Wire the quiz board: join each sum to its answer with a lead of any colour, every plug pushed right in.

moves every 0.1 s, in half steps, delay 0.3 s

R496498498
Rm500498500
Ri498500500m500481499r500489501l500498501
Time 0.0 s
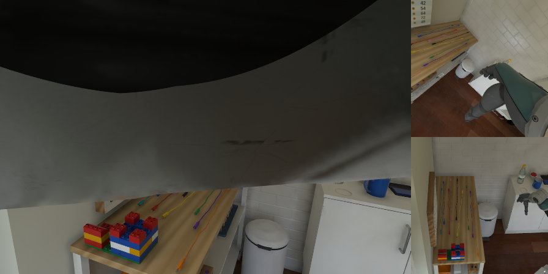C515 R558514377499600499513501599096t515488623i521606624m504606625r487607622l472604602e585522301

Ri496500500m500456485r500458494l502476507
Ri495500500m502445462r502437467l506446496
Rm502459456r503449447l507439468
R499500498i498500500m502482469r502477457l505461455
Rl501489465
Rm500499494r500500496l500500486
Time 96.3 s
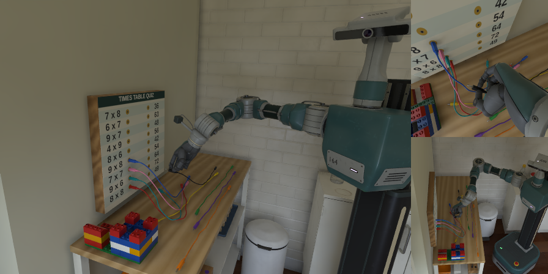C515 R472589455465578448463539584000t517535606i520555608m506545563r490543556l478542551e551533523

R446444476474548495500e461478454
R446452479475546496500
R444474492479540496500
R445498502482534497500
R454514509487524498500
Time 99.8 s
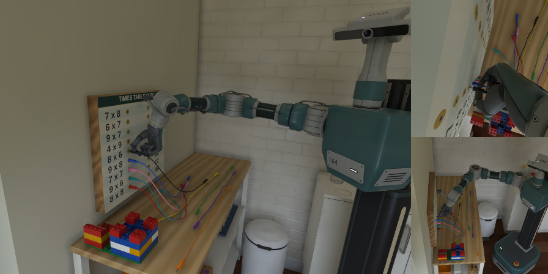C515 R439572453431562462527571565001t517534607i519556609m506545565r490542558l478541553e532529501

R498496501t504525483i505477481l501500500
R496496500m500500499
R492496502i505477482r500500499l500501499
R490498503
R489498502t505526481
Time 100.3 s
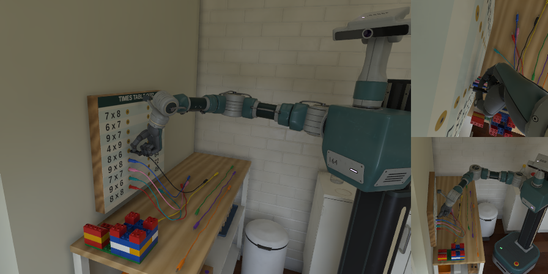C515 R439572454431562462527570565001t515534607i519555608m506545565r490543557l479541552e532529500

R488498503
R486498504
R488498503
R490496503
hold
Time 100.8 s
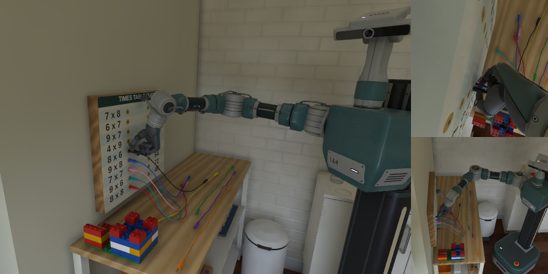C515 R437572454431562462527570565000t515535607i519555608m506545563r490543556l478542551e531529499

hold
R498498501
R505498497
hold
R507498496t505520487i504482487
Rt502507496i501493496
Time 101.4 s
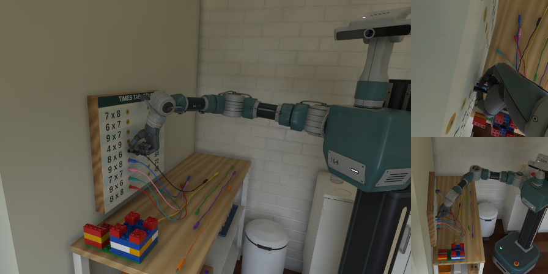C515 R436572454431562462527570565000t514535607i519556608m506545563r490543556l478542551e531529499

Rt500499500i500501500
hold
Rt500498500i500502500
R503498498t500497500i500503500
Rt500494500i499507500m500500502r500499501l500499501
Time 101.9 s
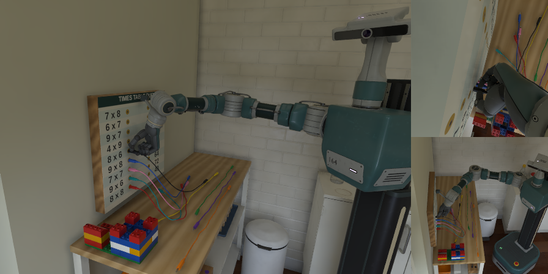C515 R436572454431562462527571565001t515534607i519555608m506545563r490543556l478542551e531529499

R502498499t501495500i499508500m500499506r500498504l500500503
Rt502498499m500500506r500499503l501498505
Rm500500506r500499506l500499503
Rm500500505r500499505l501498504
Rt501500500m500499504r500499505l500499504
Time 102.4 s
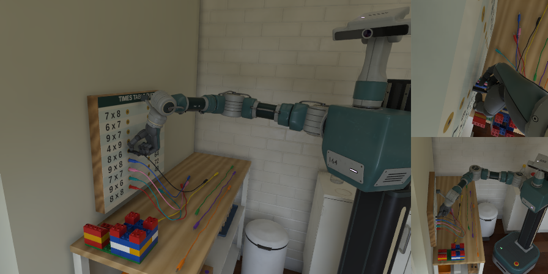C515 R437572454431562462527571565008t515529607i518561608m506544564r490542557l478541552e531529499

Rt501500500m500500503r500500502l501499503
Rr500500502l500500502
Rm500500501
R504496500
R513488506
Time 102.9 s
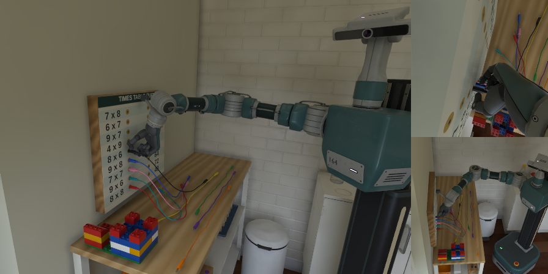C515 R437572454431562462527571565011t517528606i518566608m506544574r490540565l479539559e531529499

R525478511502500499500
R554474509507502496500
R580478509515504491500
R581496531522504487500
R570520556526504485500
R559536572528506484500
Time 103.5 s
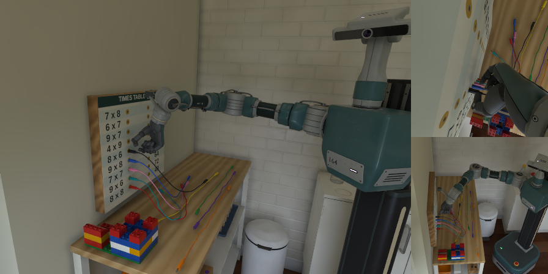C515 R443569456432564464529569567011t517528606i518566608m506543574r490540566l478539560e534527503

R553544573528506484500
R544558562528506484500
R531570549528506484500e496514498
R516586530529506483500e480520477
R506596518530506484500e468526461
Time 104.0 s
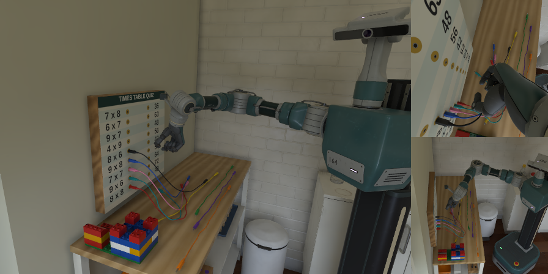C515 R461574471440578483539548579011t517528606i518566608m506543574r490540566l478539560e540527512

R500606512529506485500
R495606508527506486500
R496600505524504486500
R498588501521504488500
R500566500514502492500
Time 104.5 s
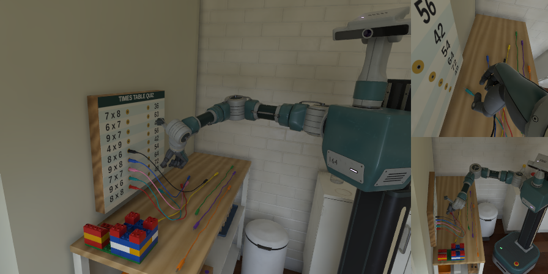C515 R465599481452587508549519585011t517528606i518566608m506543574r490540566l478539560e535533506

R502542499510502497500
R502518499
hold
hold
hold
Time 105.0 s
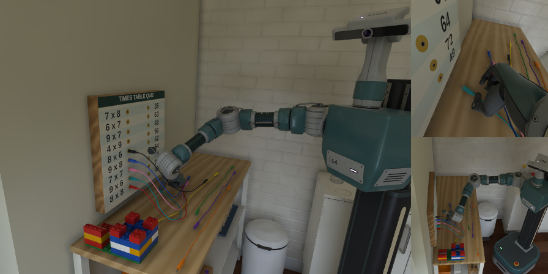C515 R464620482461589524552500585011t517528606i518566608m506543574r490540566l478539560e529544493

R482508508
R465520519
R471524517
R488520507
R498516501
R502514499
